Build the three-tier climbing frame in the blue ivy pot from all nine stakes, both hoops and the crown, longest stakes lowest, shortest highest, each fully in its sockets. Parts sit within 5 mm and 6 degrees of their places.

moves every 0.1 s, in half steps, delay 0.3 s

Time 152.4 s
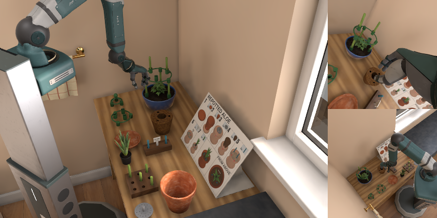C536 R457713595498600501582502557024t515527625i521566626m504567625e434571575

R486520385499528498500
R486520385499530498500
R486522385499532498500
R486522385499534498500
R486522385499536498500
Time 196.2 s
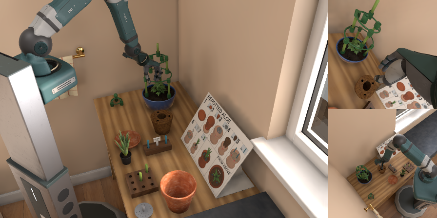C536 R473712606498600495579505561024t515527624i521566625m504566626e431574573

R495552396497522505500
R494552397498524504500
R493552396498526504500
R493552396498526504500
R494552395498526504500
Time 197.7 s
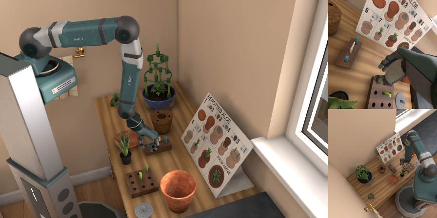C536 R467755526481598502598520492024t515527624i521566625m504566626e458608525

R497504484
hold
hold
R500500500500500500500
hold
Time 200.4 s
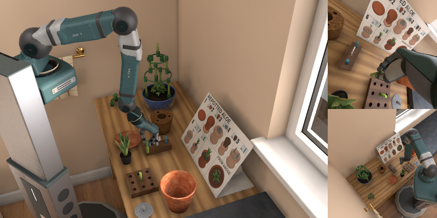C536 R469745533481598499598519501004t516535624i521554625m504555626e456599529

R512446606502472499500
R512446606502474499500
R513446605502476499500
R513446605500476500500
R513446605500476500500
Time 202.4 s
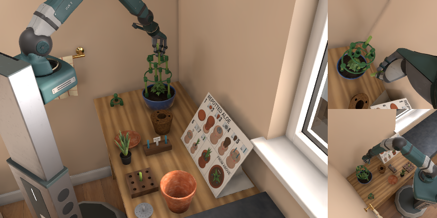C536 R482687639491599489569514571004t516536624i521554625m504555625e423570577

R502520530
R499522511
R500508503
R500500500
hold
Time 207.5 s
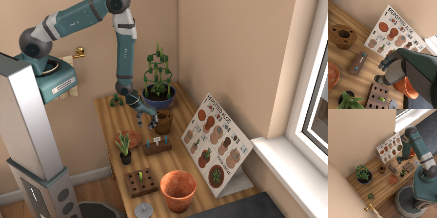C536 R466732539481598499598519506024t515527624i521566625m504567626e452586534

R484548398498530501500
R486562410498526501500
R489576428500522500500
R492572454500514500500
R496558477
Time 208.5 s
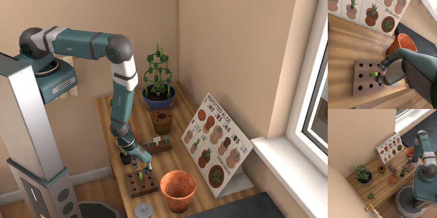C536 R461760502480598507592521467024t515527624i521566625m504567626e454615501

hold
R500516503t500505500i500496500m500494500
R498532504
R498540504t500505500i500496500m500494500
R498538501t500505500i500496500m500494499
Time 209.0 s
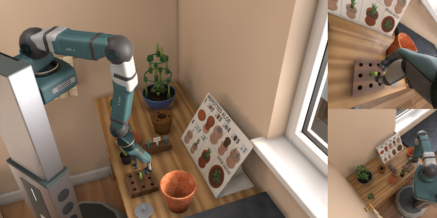C536 R461760502480598507592521467024t515527624i521566625m504567626e454615500

R498524501t500504500i500496500m500494500
Rt500504500i500496500m500495500
Rt500505500i500496500m500495500
Rt500500499i500496500m500500499
Rt500499499i500495500
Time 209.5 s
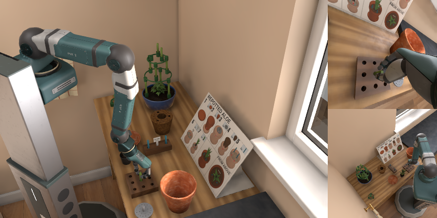C536 R460769503480598507592521467009t515534624i521559625m504557626e454623501

R500494500t500503499i500499500m500498499
R500470500t500508499i500499499m500496500
R501442502t501508499m500497500
R502418514500496500500t500506499
R502406533500490500500i499498499m500497498
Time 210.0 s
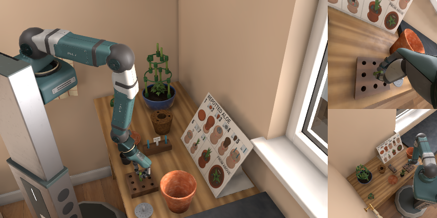C536 R460767503481598507592521467007t515534624i521556626m504556625e454623501

R504414560500480500500i499497499m500496498
R506428584500472500500
R506442600500468500500t500505498
R507450607500466500500
R510454610502466499500
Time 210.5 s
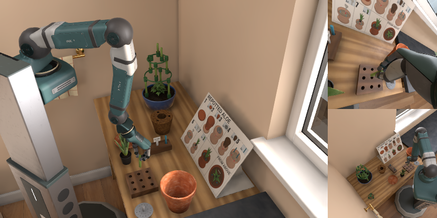C536 R461746511481598504595520477005t516536625i521557625m504556626e454603507

R510454610502466499500
R508452611502466499500
R508452611502466499500
R505452611502468499500
R505454611502468499500
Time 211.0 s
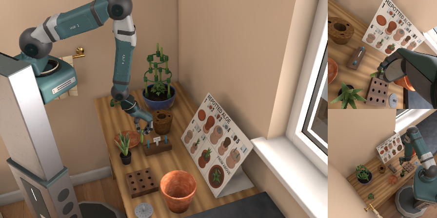C536 R463732538481598498598519507004t516537624i521556625m504555626e453589531

R507454610502470499500
R507454610502472499500
R507452610502472499500
R505452611502474499500
R505452611502476499500t499505499m500496498
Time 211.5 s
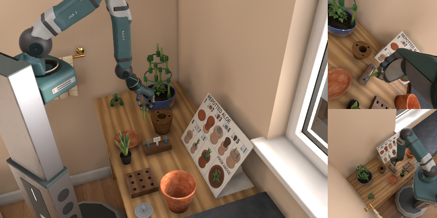C536 R465720565484598493592517535004t516537624i521556625m504555626e443576552

R506452608500476500500
R506452608502478499500
R504452607502480499500t499504499i500498499
R504452607502482499500
R504452607502482499500i500499500
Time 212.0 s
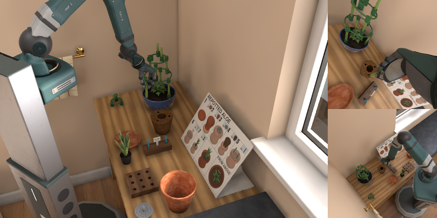C536 R467707593487599490582516555004t515536624i521556625m504555625e430567564

R506454605502482499500
R506454605502484499500
R506452605502486499500m501497499
R506452605502486499500
R505452604502486499500
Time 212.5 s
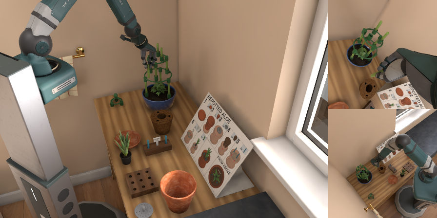C536 R468694621490599488571515569005t515536625i521557625m504555625e421563572

R505454604502486499500
R505456598502488499500
R505466585502492499500
R503494558503494497500
R501524528i500498499m500496498
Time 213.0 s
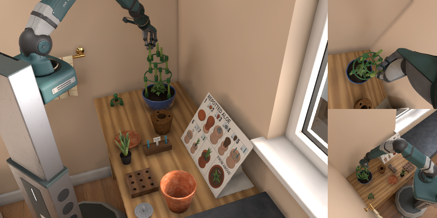C536 R470682649493599488562514578005t515536625i521557625m504556626e417566579

R499524511t499505499m500495498
hold
hold
R499500498500500500500m500496498
R500500500
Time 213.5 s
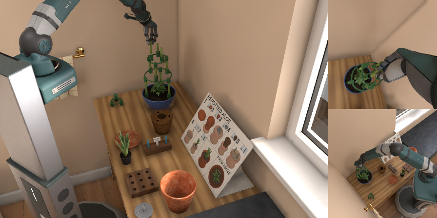C536 R471682659494599489559513580005t515536625i521556625m504555626e417572585

hold
hold
hold
R499510498
R499520498501502502500
R500524500
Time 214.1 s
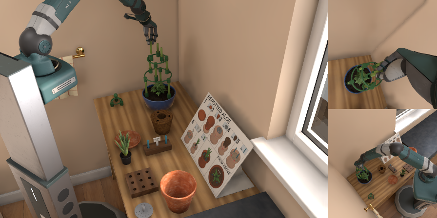C536 R471682659494599489559513580004t515536625i521556625m504555626e417572585

R502524499
R502528499
R499532498
R500522500
hold
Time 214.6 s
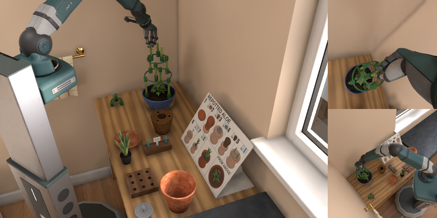C536 R471687659493599489559513579004t515536625i521556625m504555626e418574586

hold
hold
hold
R500498500500500500500t499504499i500499500m500497499
R500494500t500501500m500499500
R500488500t500499500i500501500m500501500
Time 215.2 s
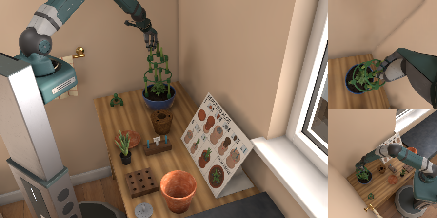C536 R471691659493599489559513579004t515536625i521556625m504555626e419577587

R500482500t500497500i500503500m500503500
R500466500501504502500t500495500i500506500m500505500
R497450500502512506500t500484499i500517500m500518500
R493448498503522513500t500486499i500513500m501514499
R486458499504528517500t500490499m501511499
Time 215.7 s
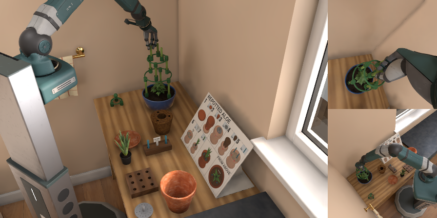C536 R470688659493599489560513579009t515534625i521558625m503557626e419575587

R480476501506532519500t500497500i500503500
R474492504506532519500
R469506503504532520500
R464516501504532520500
R462524501504534517500
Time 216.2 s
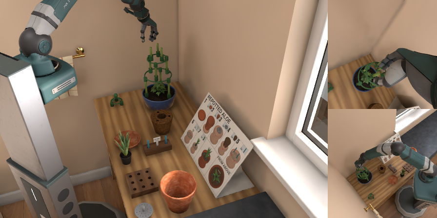C536 R466678659479598497574518564037t515520624i521572625m504573625e416569584

R460528503504534517500
R459530501503532519500
R457532502503534519500
R456532501501534517500
R456532501501534517500
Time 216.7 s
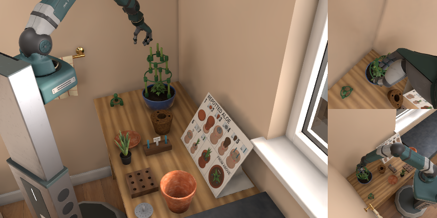C536 R456683660463592510586531540037t515520625i521573625m504573625e413569585

R456532501501534517500
R454532502500534516500
R456532504500534516500
R454532502499534517500
R454534502497534515500
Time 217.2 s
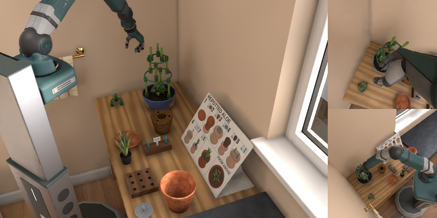C536 R444692661454585524589545512037t515520625i521573625m504573625e411571589

R453532503497534515500
R452534502499536514500
R452536502498536513500
R453538501496536514500
R454540502495536512500
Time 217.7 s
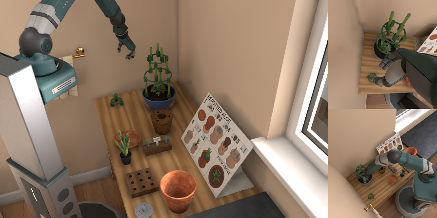C536 R431700662452579538581557484037t515520625i521573625m504573625e407574593

R457546502495536512500
R460550503495536510500
R463558503495536510500
R467564502494536508500
R474574501494536508500
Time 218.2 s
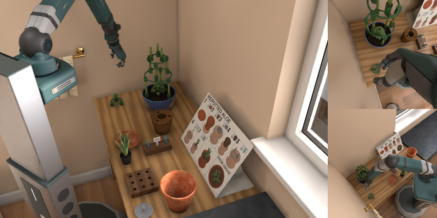C536 R420711663459576551564563456037t515520625i521573625m504573625e402580599

R482584500492536506500
R489596499494536505500
R494606500494538505500
R497610500494538505500
R497606500494536502500
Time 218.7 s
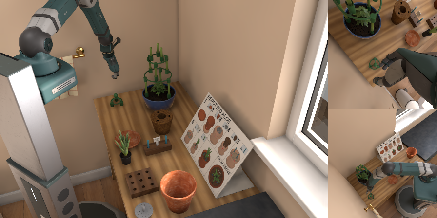C536 R413731664472577557540564434037t515520625i521573625m504573625e399594607

R497586497496530501500
R499562498497522503500
R499534498
R500510500500502500500
R500500500
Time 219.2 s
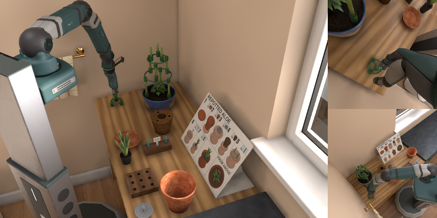C536 R413758664488580559516560422037t515520625i521573625m504573625e398620611

hold
hold
R502514499
R502528499
R502534499500502500500
R500534500
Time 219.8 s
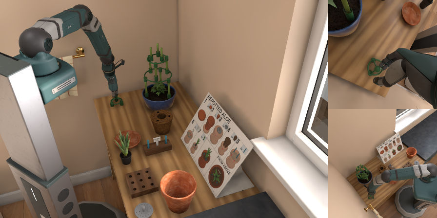C536 R413761664490580559514560421037t515520625i521573625m504573625e398625611

R500528500
R500522500
hold
R500504500
hold
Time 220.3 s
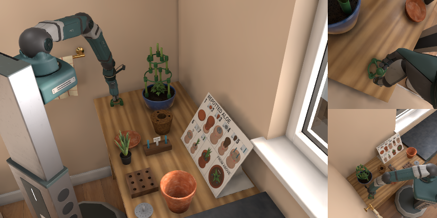C536 R413769664490580559513560421037t515520625i521573625m504573625e397634610

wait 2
Rt500507500i500495500m500495500
hold
Rm500495500
Rt500505500i500495500m500495500
Rt500505500i500495500m500495500
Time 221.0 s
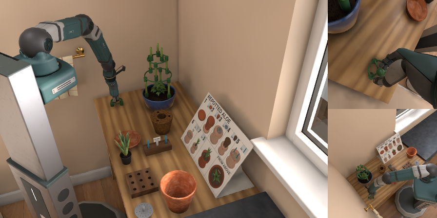C536 R413770664490580559513560421036t515522625i521572625m504572625e397636610

Rt500500499m500495500
Rt500499500i500495500m500495500
Rt500504499i500499500m500499500
Rt500509498i500498499m500500499
hold
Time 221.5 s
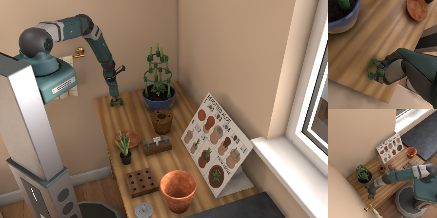C536 R413770664490580559513560421022t515528625i521565626m504565626e397636610

R500496500m500499499
R500490500t501506499i500497499
R500470500m500497499
R500442500
R500418500500498500500
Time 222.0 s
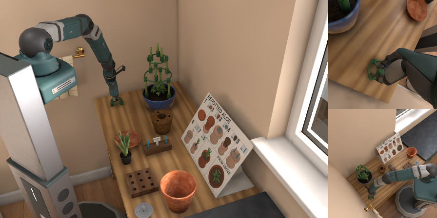C536 R413770663490580559513560421021t515529624i521565625m504565625e397635610

R500402500
R502392499
R500388500
R500388500
R500388500
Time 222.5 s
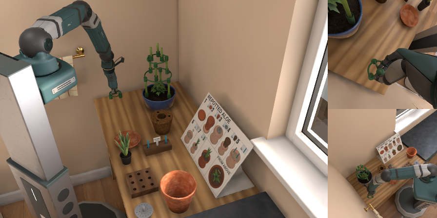C536 R413753664490580560514560422021t515529624i522565625m504565625e398618611

R500390500
R501388502500498500500
R501388502
R500388500
R506390500
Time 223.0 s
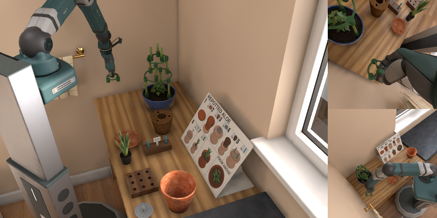C536 R413724663490580560514561422021t515529624i522565625m504565625e396591606

R517392501498502501500
R537400500498504501500
R558412497500508500500
R580428498500514500500
R592448497500516500500
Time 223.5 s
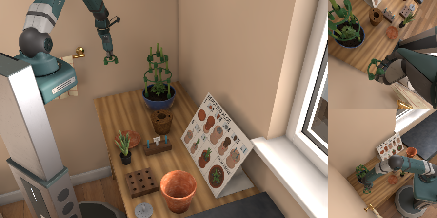C536 R414694663490580560514561422021t515529624i522565625m504564625e394570596

R601462498500516500500
R605470497500516500500
R607472496500518500500
R605474494500516500500
R605472494500516500500
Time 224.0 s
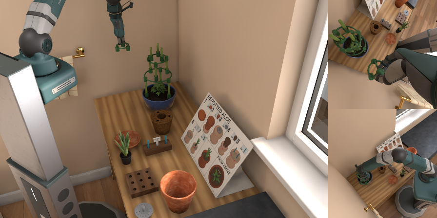C536 R436676663497580560505560420020t515529624i522565625m504564625e402565589

R607472496500516500500
R600476496502514499500
R590482497502512499500
R567498495
R536524499500504500500
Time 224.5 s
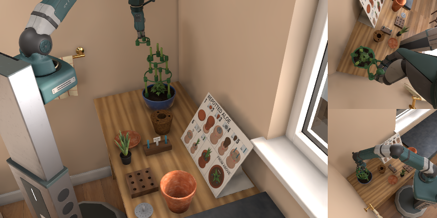C536 R464669662505580560492560420020t515529624i522565625m504564625e414572588

R513530500
R503518500
R500504500502500499500
hold
hold
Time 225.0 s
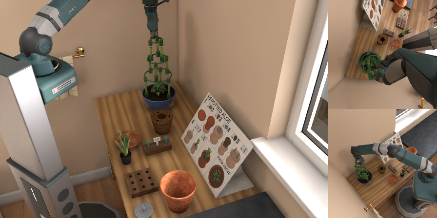C536 R479670661509580559487560421020t515529624i522565625m504564625e422581589

hold
R499504498498502501500
R499510496497504503500
R500516497
R500518500
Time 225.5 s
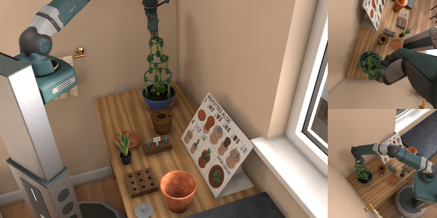C536 R479671661509580560488560421020t515529624i522565625m504564625e422581588

R500522500
R500524500
R500516500
R500506500
hold
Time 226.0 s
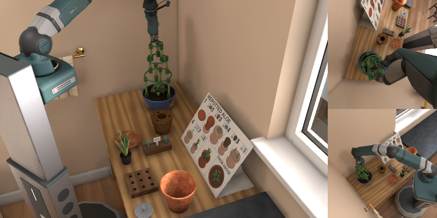C536 R479676661510581558486559421020t515529624i522565625m504564625e422584589

hold
hold
Rt500504499
Rt500501500i500499500m500499500
R500498500t500499500i500501500m500501500
Rt500497500i500504500m500504500
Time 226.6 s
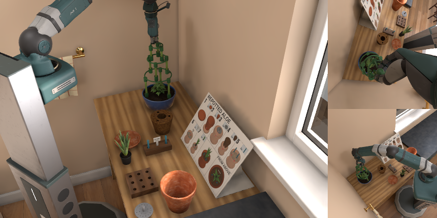C536 R479678661510581558486559421021t515529624i522565625m504564625e423585590

Rt500495500i500505500m500506500
Rt500493500i500508500m500507500
Ri500505500
hold
hold
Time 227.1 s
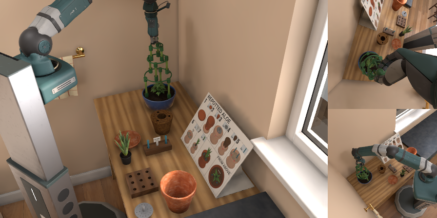C536 R479677661510581558486559421029t515525625i522569625m504569625e423585590

hold
Ri499500500
hold
R500496500
R500490500
R500478500
R499458498
R496442495
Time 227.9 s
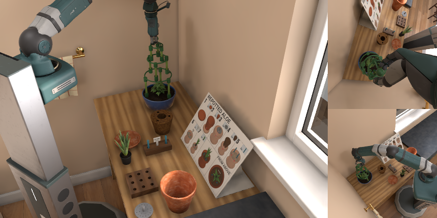C536 R479677661510581558486559421037t515521625i521573625m504573625e423585590

R486444480
R470456462
R453472442
R444484432
R448490436
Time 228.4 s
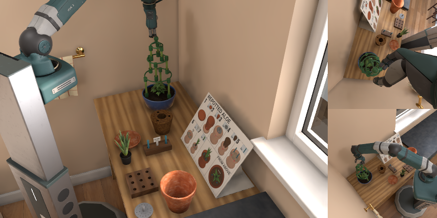C536 R477665658510581559486559421037t515521625i521573625m504573625e420577587

R463492453
R479496476
hold
hold
hold
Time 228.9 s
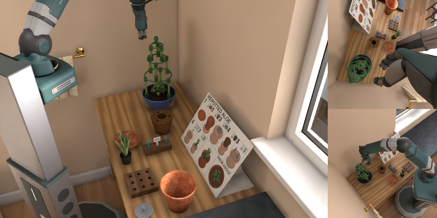C536 R465661643510580559486560421037t515521625i521573625m504573625e412560576

hold
hold
hold
hold
hold
